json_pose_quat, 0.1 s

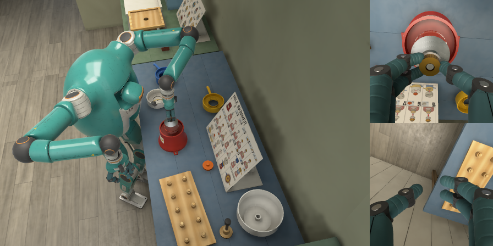R 332 -417 322, -1 1 -100, 50 87 0, 24, tips 0 -21 145, 12 20 146, -12 20 146. L 333 32 213, 0 0 -100, -57 82 0, 19, tips 0 18 145, 12 -18 147, -12 -18 146. Base. Camera 862 -899 1470, -27 57 -78, 92 39 -4
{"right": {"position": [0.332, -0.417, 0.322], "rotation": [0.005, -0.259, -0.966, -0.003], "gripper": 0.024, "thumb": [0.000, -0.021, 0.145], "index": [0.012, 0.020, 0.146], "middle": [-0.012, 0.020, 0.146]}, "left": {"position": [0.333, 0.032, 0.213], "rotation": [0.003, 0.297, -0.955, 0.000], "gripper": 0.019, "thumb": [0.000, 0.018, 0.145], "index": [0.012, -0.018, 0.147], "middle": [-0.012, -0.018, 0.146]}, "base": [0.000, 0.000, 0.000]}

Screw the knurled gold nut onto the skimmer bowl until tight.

{"right": {"position": [0.331, -0.417, 0.322], "thumb": [0.000, -0.022, 0.145]}, "left": {"position": [0.332, 0.032, 0.214], "rotation": [0.002, 0.126, -0.992, 0.002], "gripper": 0.004, "thumb": [0.000, 0.012, 0.143], "index": [0.012, -0.012, 0.145], "middle": [-0.012, -0.012, 0.144]}}
